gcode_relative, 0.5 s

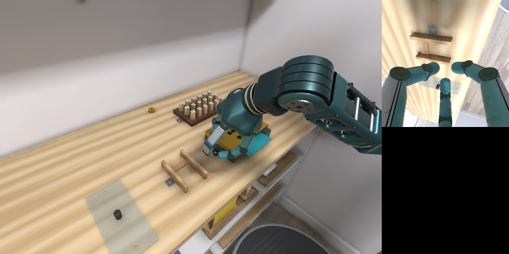R 323 243 930, 23 28 -93, -91 40 -10, 23, tips 0 -20 152, 17 10 152, -17 10 152. Base. Camera 95 487 1261, 62 -47 -63, -58 -81 2

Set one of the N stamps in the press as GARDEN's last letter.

G91 G1 X98.3 Y-93.8 Z-3.0 A0.4 B6.8 C-34.0 S23.0
